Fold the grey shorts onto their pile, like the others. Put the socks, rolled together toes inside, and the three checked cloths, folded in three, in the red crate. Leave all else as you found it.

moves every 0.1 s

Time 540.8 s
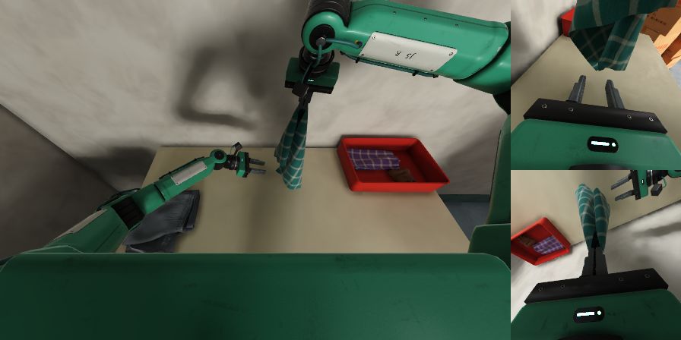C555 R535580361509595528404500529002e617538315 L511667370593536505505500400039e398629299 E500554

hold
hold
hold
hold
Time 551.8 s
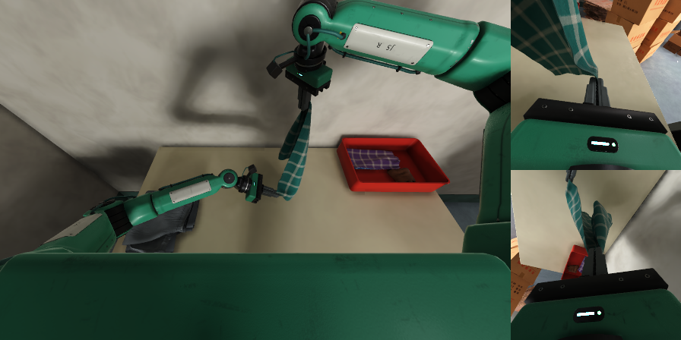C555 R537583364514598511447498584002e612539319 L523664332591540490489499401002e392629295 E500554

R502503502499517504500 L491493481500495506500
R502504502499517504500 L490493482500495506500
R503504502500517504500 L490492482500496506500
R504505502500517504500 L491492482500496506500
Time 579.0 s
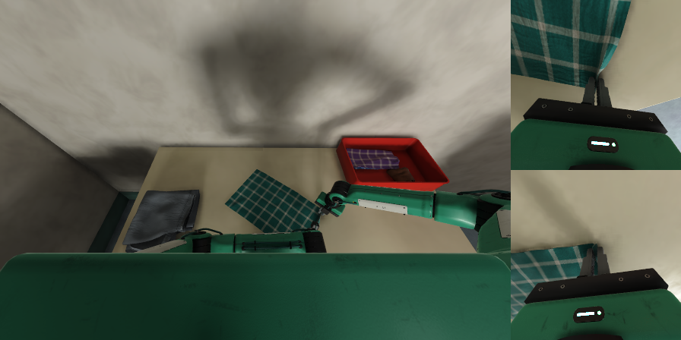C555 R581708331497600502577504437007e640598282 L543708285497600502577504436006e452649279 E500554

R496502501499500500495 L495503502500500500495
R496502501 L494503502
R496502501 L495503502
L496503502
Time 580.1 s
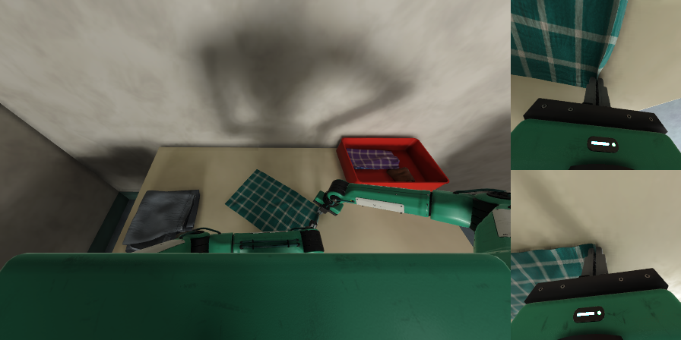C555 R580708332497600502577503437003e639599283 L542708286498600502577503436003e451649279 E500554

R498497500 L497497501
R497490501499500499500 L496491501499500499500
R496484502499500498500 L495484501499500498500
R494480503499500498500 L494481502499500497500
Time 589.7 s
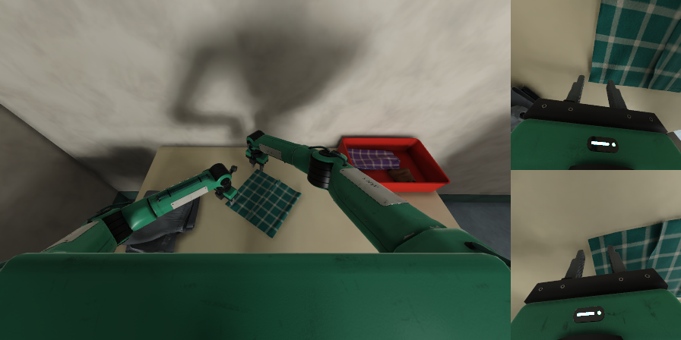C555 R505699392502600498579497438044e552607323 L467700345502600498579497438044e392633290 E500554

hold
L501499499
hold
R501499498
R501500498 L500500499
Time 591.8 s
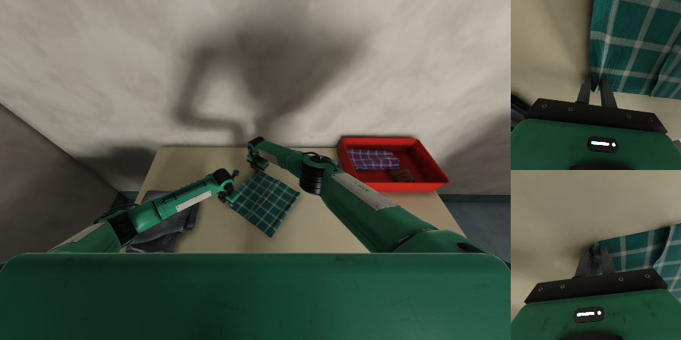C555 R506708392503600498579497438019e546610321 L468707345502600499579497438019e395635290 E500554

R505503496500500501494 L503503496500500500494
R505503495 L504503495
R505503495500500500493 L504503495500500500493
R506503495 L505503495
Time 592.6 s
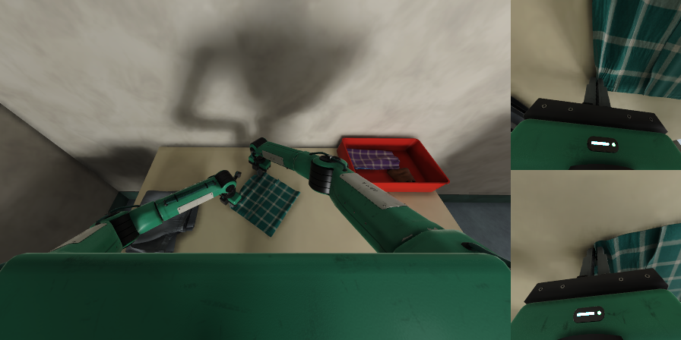C555 R508707390502600499579497438007e554611321 L471707343502600499579498438003e396635289 E500554

L502503497
hold
hold
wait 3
R503500497 L501501498
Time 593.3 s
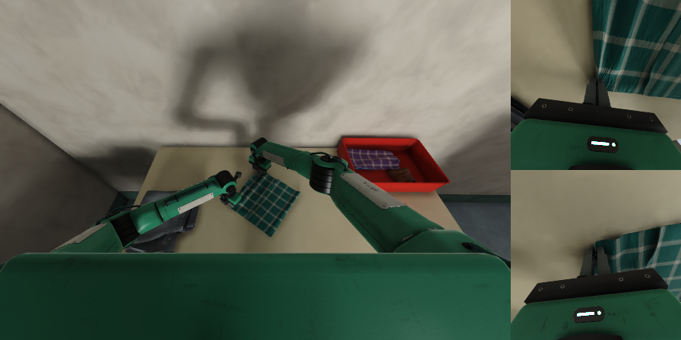C555 R508707389502600498579497438007e554611321 L471707343502600499579498438003e396636289 E500554

R503497497500500501500 L502498498
R504491497501500501500 L503492497500500501500
R505484496502500502495 L504485496501500502500
R507480495502500503500 L506481495502500503500
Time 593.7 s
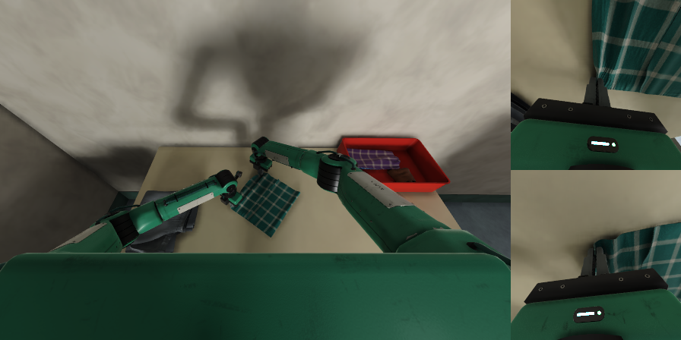C555 R510704388501600500579499438002e562610321 L472704341501600499579499438003e396635289 E500554

R509479493502500503500 L508480494502500503500
R510480492502500503500 L510481493502500503500
R511482492502500503500 L511482492502500503500
R513484491502500503500 L512483491502500503500
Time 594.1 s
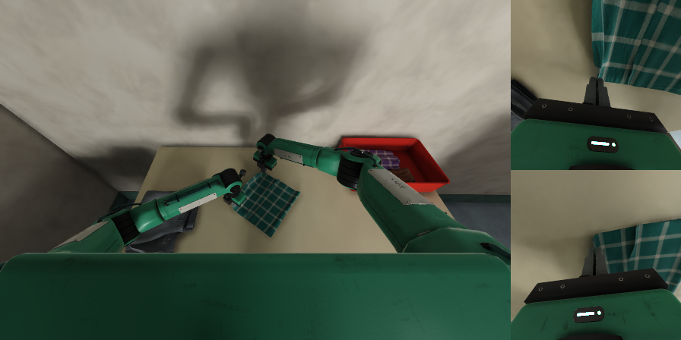C555 R513696385497600503579505439002e576607322 L476696339497600502579504438003e397635291 E500554

R513485490502500503500 L513485491502500503500
R509490493 L509491493502500502500
L503497497501500501500
L499500499
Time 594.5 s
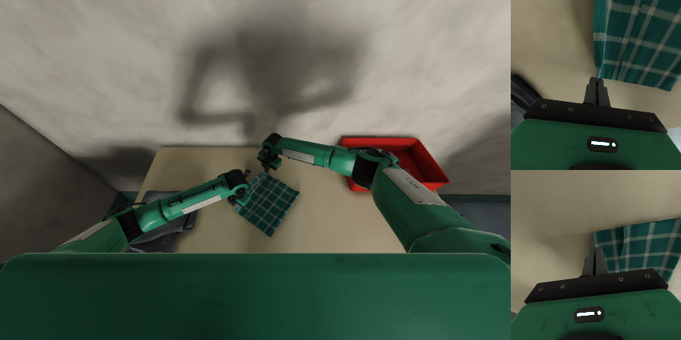C555 R517692383494600505579508439002e584605321 L479692336494600505578508438003e399635292 E500554

hold
hold
hold
hold
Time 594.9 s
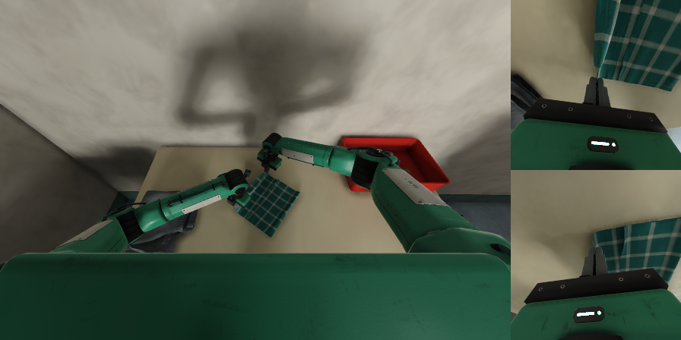C555 R517692383494600505579508439002e584605321 L479692336494600505578508438003e399635292 E500554

R500500499 L500499499
hold
hold
hold
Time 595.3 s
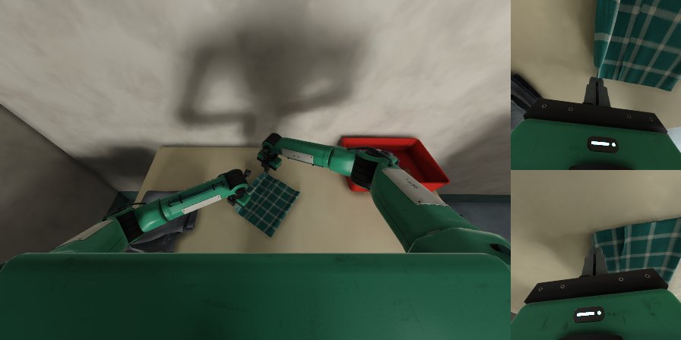C555 R517692383494600505579508439002e584606321 L479692336494600505578508438003e399635292 E500554

R507495495501500502500 L507495494501500502500
R514491490502500504500 L513491490502500503500
R518490487503500504500 L517490488503500504500
R517491487503500504500 L518491487503500505500
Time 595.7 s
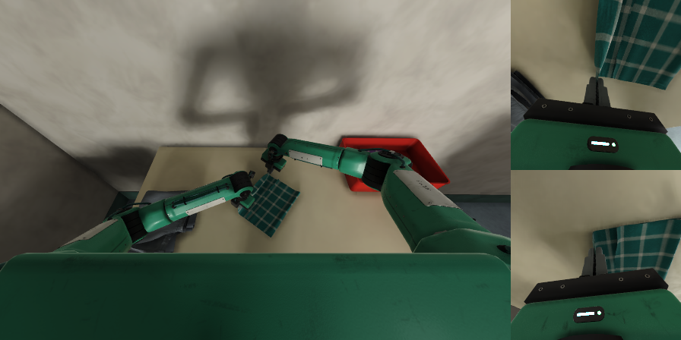C555 R521690380490599508578512439002e593605318 L483690333490599507578512439003e403636293 E500554

R517493487503500505500 L517493486503500505500
R517495487503500505500 L517495487503500504500
R517498487503500504500 L517498487503500504500e518503505
R517499487503500504500 L517499487503500504500
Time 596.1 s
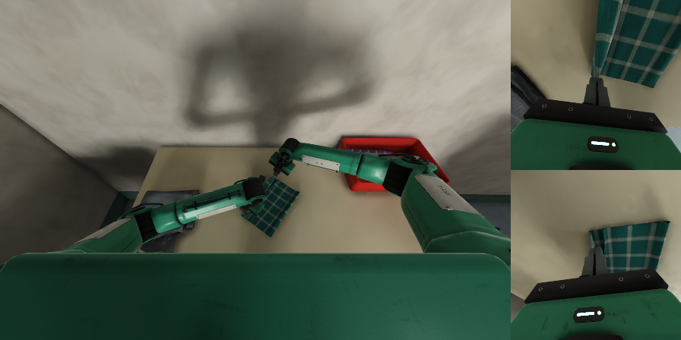C555 R528688375485598512577519440002e606604312 L490688328485598511577519439003e411638294 E500554

R517501487502500505500 L516501487503500504500
R517503487502500505500e522499486 L516504487503500504500
R516505488503500504500 L516506487503501505500
R516506488503500504500 L516506487503500504500
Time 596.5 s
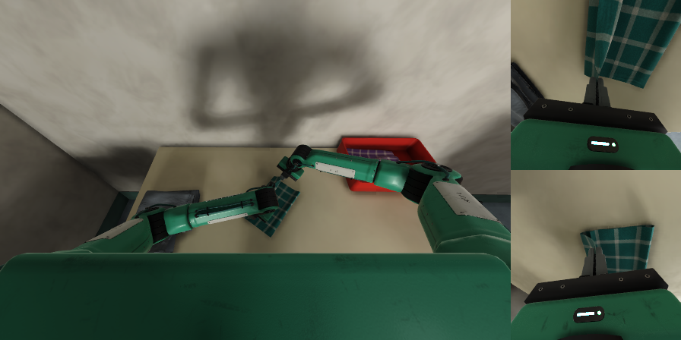C555 R536689369478596516576527441002e616604306 L498689322478596516575528440003e419640294 E500554

R515509488503500504500 L514509488503500504500
R514511489503500504500 L513511489503500504500
R512513490503500504500 L512513490503500504500
R511515491503500504500 L511515490503500504500
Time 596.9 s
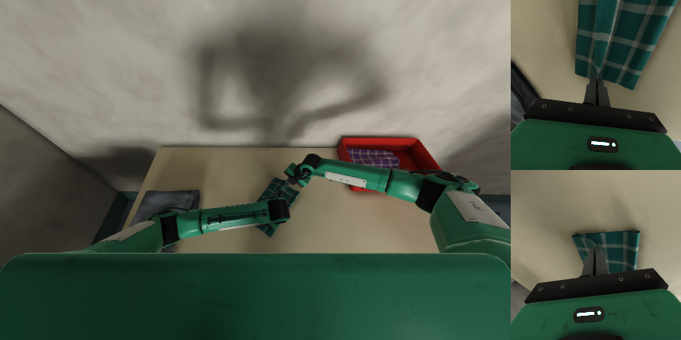C555 R542694365473594520574533442002e622606299 L503693318473594520574534442003e427643293 E500554

R509514492503500504500 L508515492503500504500
R507512494503500504500 L506512494503500503500
R503509495 L504509496502500502500
R501506497501500501500 L502505497
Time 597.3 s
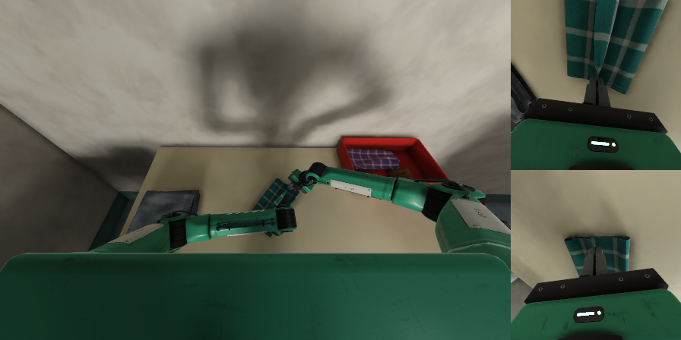C555 R545700362467592524572540443002e625608294 L507700316467591524572541443003e433644291 E500554

L500502499
R500500499
hold
L499499499
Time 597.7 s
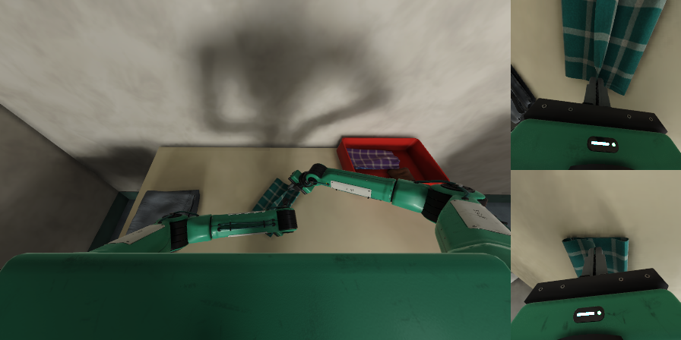C555 R546701362467591524572541443002e625609294 L507701315467591524572541443003e433644291 E500554

hold
hold
R498498499 L498500499
R497498499 L497500499
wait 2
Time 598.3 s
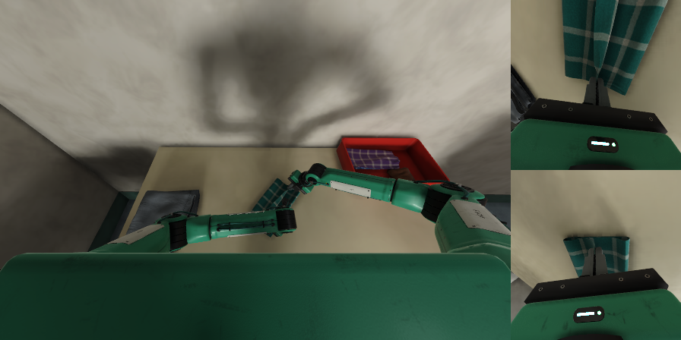C555 R545701362467591524572541443002e625609294 L507701315467591524572541443003e433644291 E500554

hold
R500499499501500502500 L500499498501500502500
R501498499503500504500 L501499497503500504500
R503498498503500504500 L502498497503500504500
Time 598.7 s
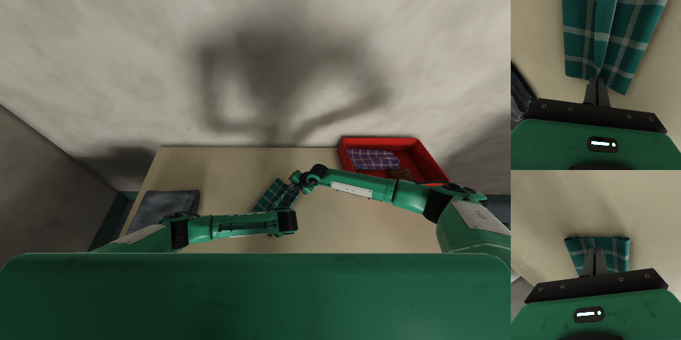C555 R545701362465591525571542444002e626609292 L507701315466591525571542444003e434644290 E500554

R502498497503500504500 L502498497503500504500
R502499498503500504500 L501499497503500504500
R502499498503500504500 L501499497503500504500
R502498498503500504500 L501498496503500503500
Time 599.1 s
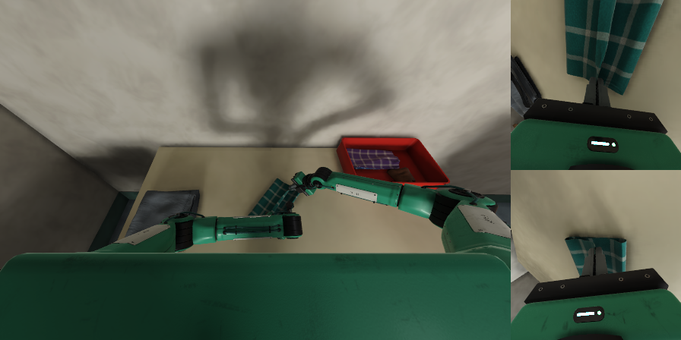C555 R547701362460587529568550446002e628609289 L508701314460587529568550446003e438645290 E500554

R501498498503500503500 L501498496502500503500
R501498499502500502500 L500499498501500502500
Re500497502
hold
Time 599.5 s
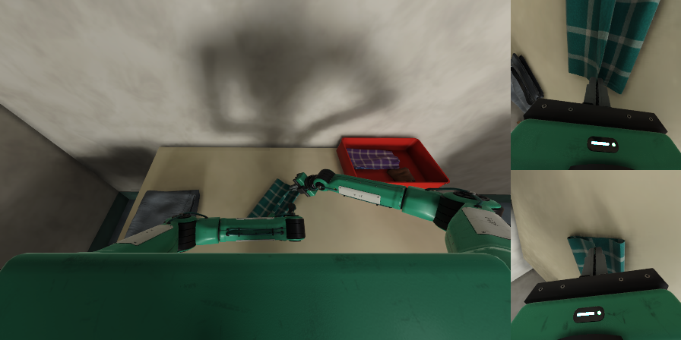C555 R548700362457584531566554448002e629609288 L508700314457585531566553447003e440645290 E500554

hold
R499499499
hold
hold
R501500497499501499510 L502500497500500499510
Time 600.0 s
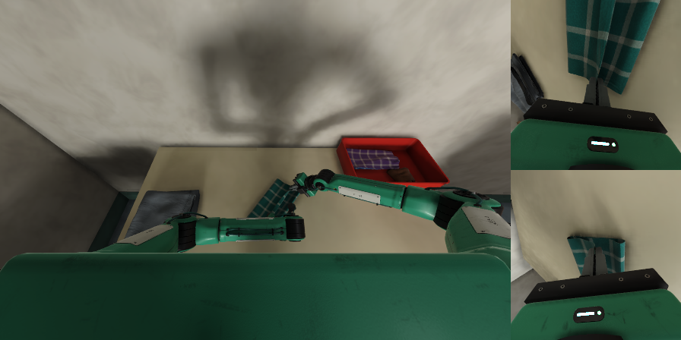C555 R548701362457584531566553448002e629608288 L508701313457585531566553447003e440645290 E500554

R504500496498500498521 L504501495499500499520
R504500495498500497500 L505501494498500498500
R504499495499500497510 L505500495498500497511
R504499495498500497500 L504500495498500496500
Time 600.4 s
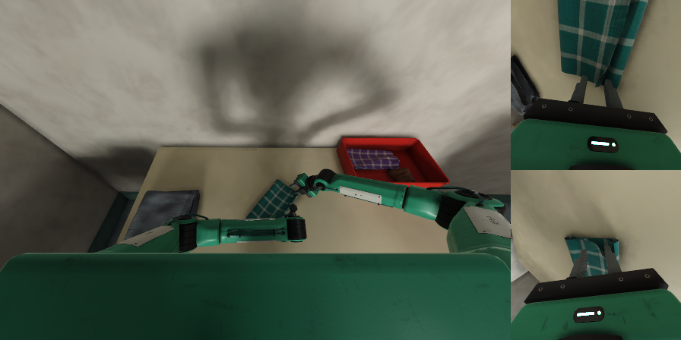C555 R550701360460587529568549446033e630608288 L511701311460587529568549446034e440645289 E500554

R504499495497500496511 L504499495497500496510
R503498495497500495500 L504499495497500495500e497499502
R504497495497500494510 L504498496497500495510
R504496496496500494500 L503498496497500495500
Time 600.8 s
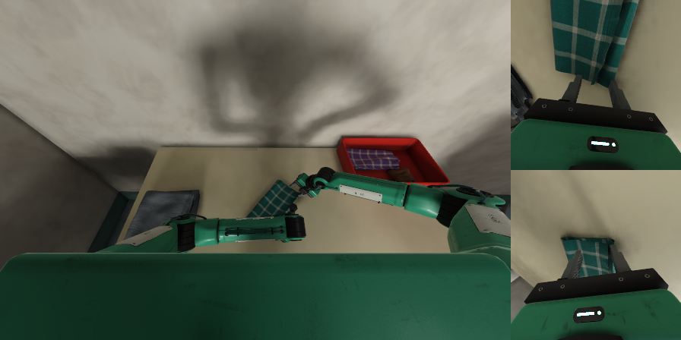C555 R552700358467591524572541443054e630606289 L513701310466591525571542444054e439645289 E500554

R503496496497500495500 L503497496496500495500
R501497497498500497500
hold
hold
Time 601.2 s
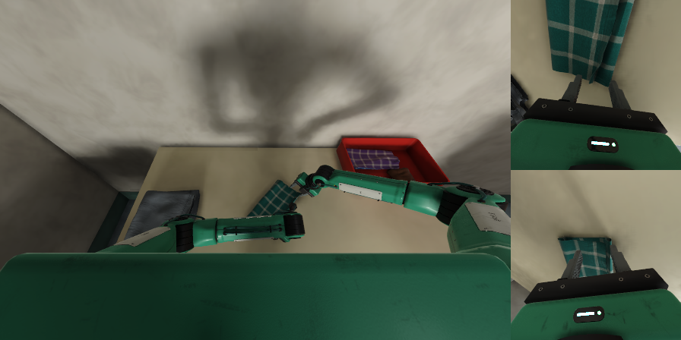C555 R553700357470593522573537442054e630605290 L514700309469593522573537442054e438646289 E500554

hold
R498498498499500499500 L500498500499500498503
R498496497498500497503 L501496501498500496506
R497495495496500494500 L503494503496500494500
R496495493494500491500 L505494505494500491500
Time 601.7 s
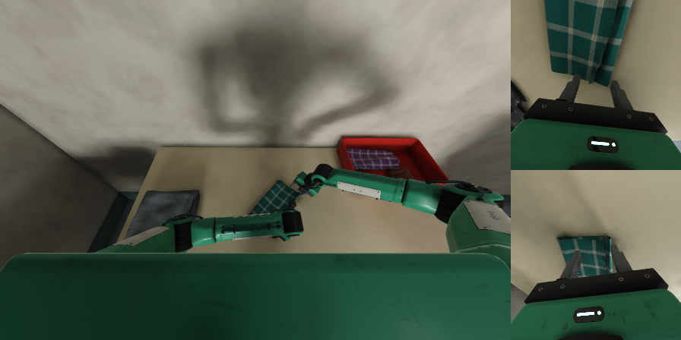C555 R552699356474595519574532441057e629605292 L515699310474595519574532441060e436646289 E500554

R495496493493500490500 L506496506493500490500
R494498492493500489500 L506499506493500490500
R495501492493500489500 L506501505493500489500
R495503492494500490500 L505504504494500490503
